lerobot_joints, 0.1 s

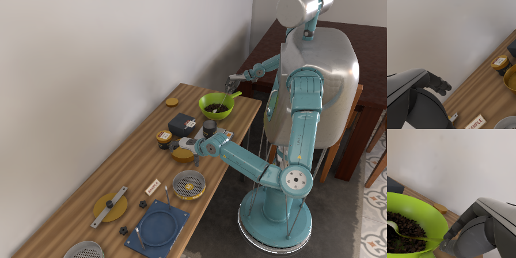R joints -30 53 -3 101 52 1 17, 373 -392 105, 40 31 -86, 91 -12 39, 0, tips 15 39 124, 16 54 125, 6 44 67. L joints -3 60 -4 119 50 -43 11, 452 329 248, 28 -10 -95, -90 32 -30, 96, tips 15 12 123, 21 -106 124, 4 -106 125. Torso joints 442. Base. Camera 189 1081 1076, 21 -73 -65, -97 -23 -6
{"right_j1.pos": -30.1, "right_j2.pos": 53.3, "right_j3.pos": -2.6, "right_j4.pos": 100.8, "right_j5.pos": 52.3, "right_j6.pos": 0.7, "right_j7.pos": 17.2, "right_grip.pos": 0, "right_thumb_x.pos": 15.4, "right_thumb_y.pos": 39.3, "right_thumb_z.pos": 124.3, "right_index_x.pos": 16.3, "right_index_y.pos": 54.2, "right_index_z.pos": 125.2, "right_middle_x.pos": 6.5, "right_middle_y.pos": 44.3, "right_middle_z.pos": 66.5, "left_j1.pos": -3.0, "left_j2.pos": 59.6, "left_j3.pos": -3.6, "left_j4.pos": 119.2, "left_j5.pos": 50.3, "left_j6.pos": -42.7, "left_j7.pos": 10.5, "left_grip.pos": 100, "left_thumb_x.pos": 15.2, "left_thumb_y.pos": 12.0, "left_thumb_z.pos": 123.1, "left_index_x.pos": 21.2, "left_index_y.pos": -105.7, "left_index_z.pos": 124.2, "left_middle_x.pos": 4.1, "left_middle_y.pos": -106.2, "left_middle_z.pos": 125.3, "t1.pos": 441.7, "forward.pos": 0.0, "left.pos": 0.0, "turn_left.pos": 0.0}

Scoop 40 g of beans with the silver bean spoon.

{"right_j1.pos": -30.1, "right_j2.pos": 53.4, "right_j3.pos": -2.6, "right_j4.pos": 100.8, "right_j5.pos": 52.3, "right_j6.pos": 0.7, "right_j7.pos": 17.2, "right_grip.pos": 0, "right_thumb_x.pos": 16.4, "right_thumb_y.pos": 44.2, "right_thumb_z.pos": 123.2, "right_index_x.pos": 17.2, "right_index_y.pos": 49.3, "right_index_z.pos": 123.5, "right_middle_x.pos": 6.5, "right_middle_y.pos": 44.3, "right_middle_z.pos": 66.6, "left_j1.pos": -3.0, "left_j2.pos": 59.6, "left_j3.pos": -3.6, "left_j4.pos": 119.2, "left_j5.pos": 50.3, "left_j6.pos": -42.7, "left_j7.pos": 10.5, "left_grip.pos": 100, "left_thumb_x.pos": 15.2, "left_thumb_y.pos": 12.0, "left_thumb_z.pos": 123.1, "left_index_x.pos": 21.2, "left_index_y.pos": -105.6, "left_index_z.pos": 124.2, "left_middle_x.pos": 4.1, "left_middle_y.pos": -106.2, "left_middle_z.pos": 125.3, "t1.pos": 441.7, "forward.pos": 0.0, "left.pos": 0.2, "turn_left.pos": 0.0}
